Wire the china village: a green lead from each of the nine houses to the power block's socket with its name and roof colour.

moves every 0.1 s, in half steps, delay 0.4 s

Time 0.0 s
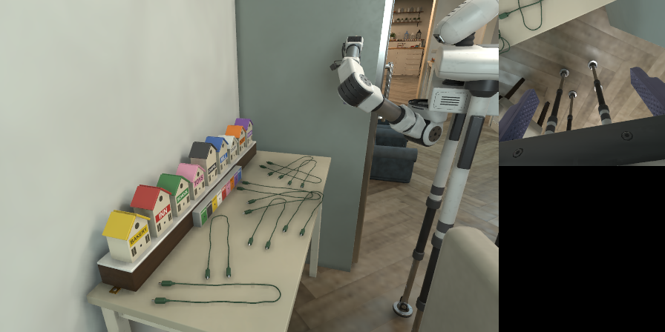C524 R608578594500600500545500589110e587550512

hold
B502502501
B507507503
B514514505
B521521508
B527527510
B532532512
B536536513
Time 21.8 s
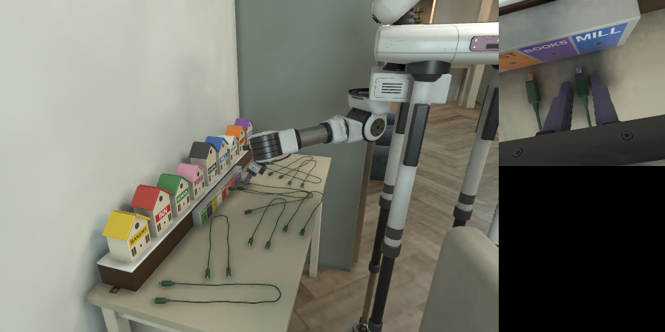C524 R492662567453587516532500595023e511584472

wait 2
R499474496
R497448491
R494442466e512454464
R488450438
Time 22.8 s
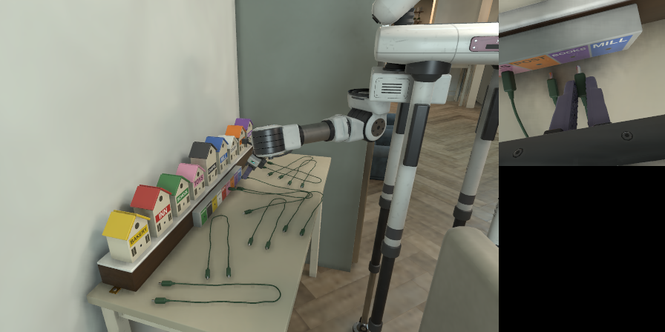C524 R491651560453587516532500595012e514575463

R475502390e578478421
R472508399e571484436
R465520426498500501500e542494464
R460530455e514506486
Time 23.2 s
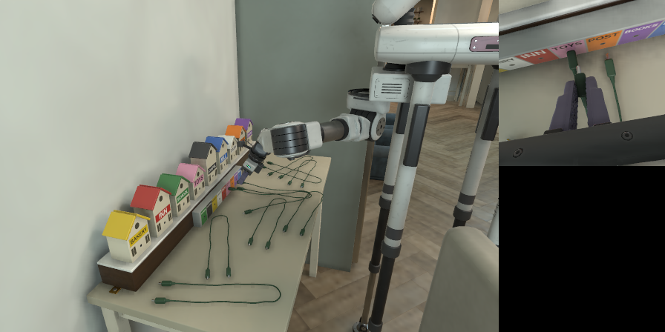C524 R487649538453587517533500594012e525570446

R462534484e491518505
R468530501e484524510
R483518506e486516509
Re496502501
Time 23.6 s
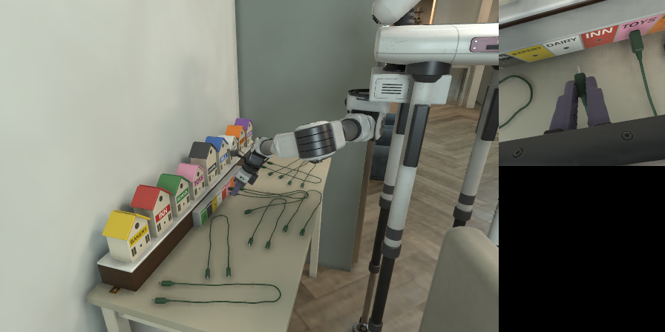C524 R480651520453587517533500594012e539567432

R500500500
hold
R498498501
R493500505
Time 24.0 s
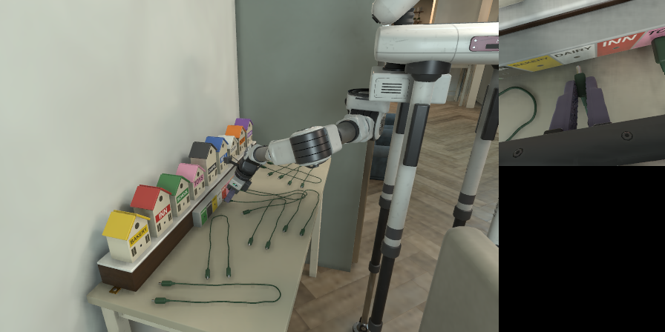C524 R475657519453587516533500594012e537570434

R486500507
R483500506
R487498505
R489498504
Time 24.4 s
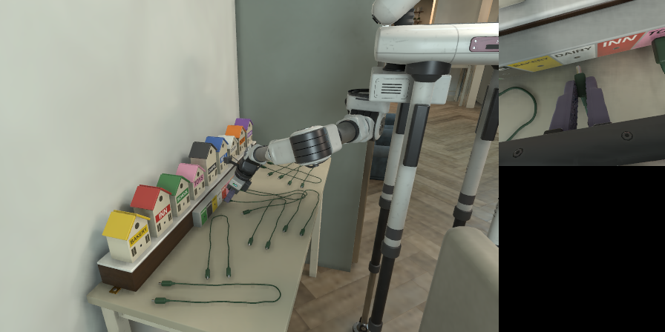C524 R474657519453587516533500594012e536570434

R487500505
R483500506501500502500
R481500507
R481500507
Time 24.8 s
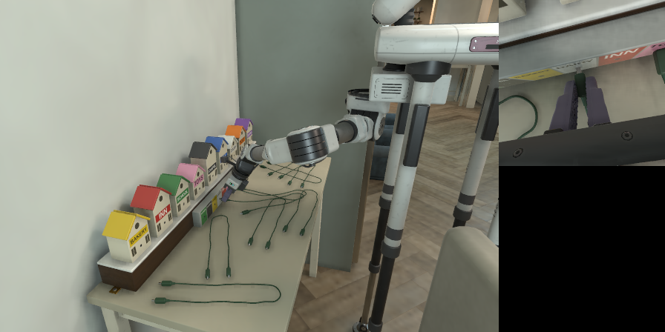C524 R472657520453587516533500594012e534571436

R479500507
hold
R477500506
hold
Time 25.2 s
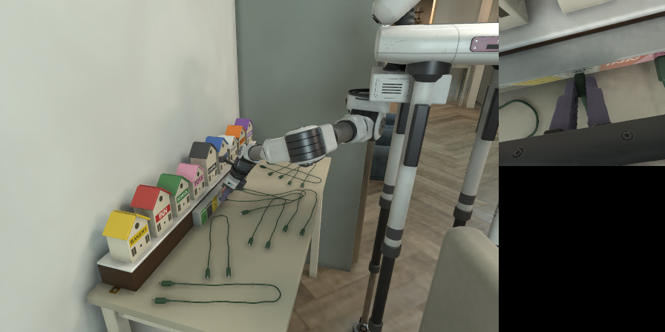C524 R470657521454587516532500595012e533571437

hold
R489500504
R498500501e506500494
R500500500
R500500500
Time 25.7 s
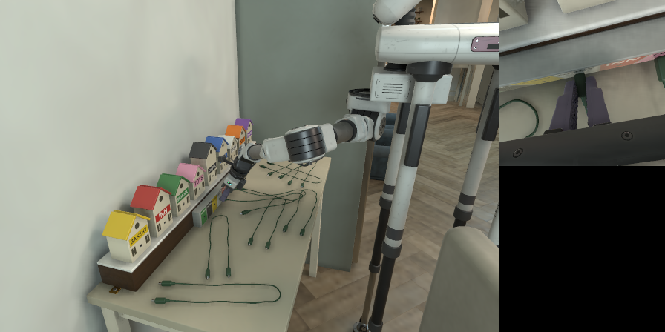C524 R470657521455588515532500595012e533571437

hold
hold
R502500499
R504500499
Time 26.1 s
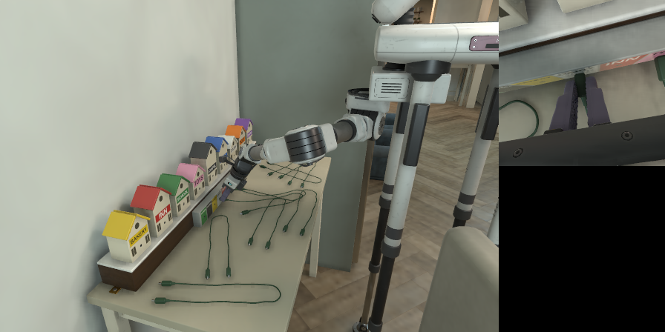C524 R470657521453587516533500594012e534570436

hold
hold
R500500500
hold
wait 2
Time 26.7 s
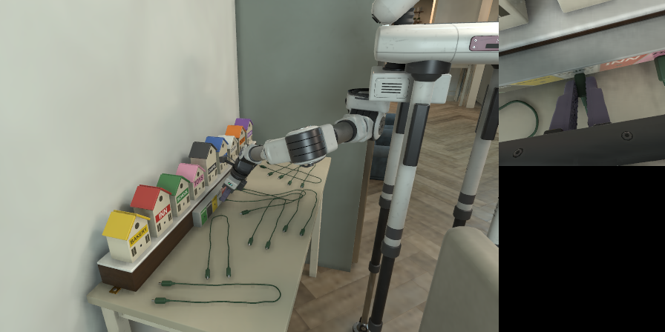C524 R470657521452586516533500594012e534571436

R500500500500500500516
hold
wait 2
R507492495
R525470487500496500500
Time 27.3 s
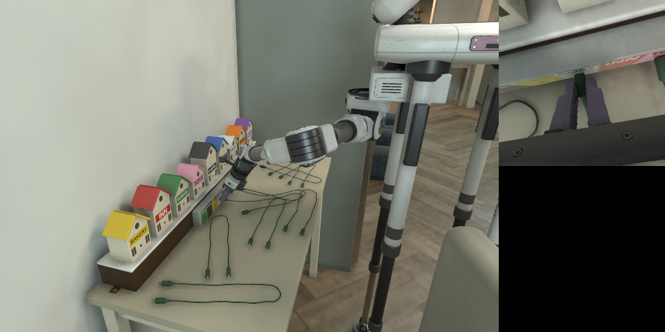C524 R470657521452586516533500594014e534571436

R539458473502486499500
R543462448502464499500e537478474
R541474430500446500500
R535488419500434500500
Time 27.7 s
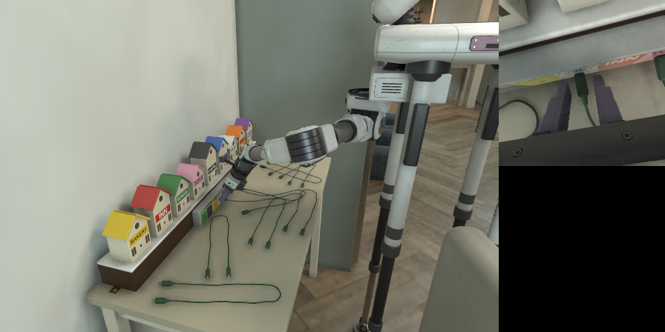C524 R471655520452586516533500595028e536569434

R531498416499428498500e522514484
R531502414499426498500e517508488
R533502414500426500500e519510487
R535500415500426500500
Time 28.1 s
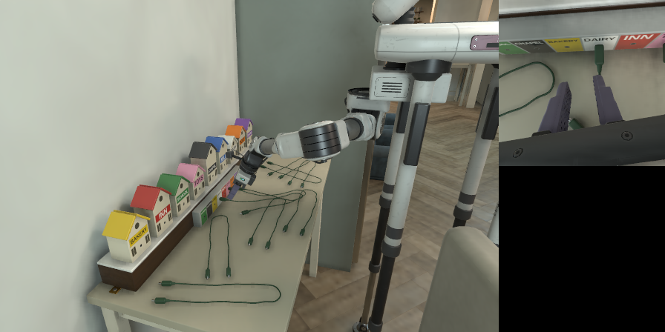C524 R480648510450586505509500600028e542566429

R535500415499426498500
R536502417499426498500e521514486
R537508419500428500500e524514485
R535514419500432500500e527520486
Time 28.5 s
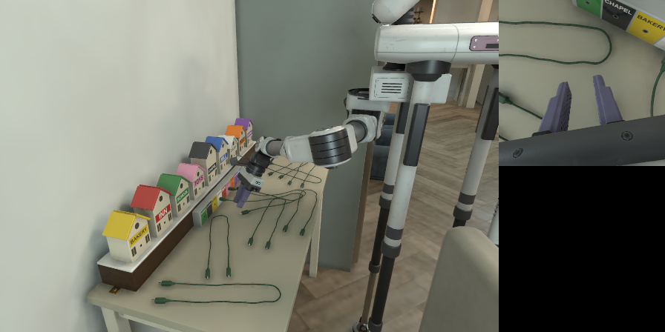C524 R488648489456587475449499586028e549570425

R527524428499444498500
R514534450499466498500
R502534471498486501500
R500520487
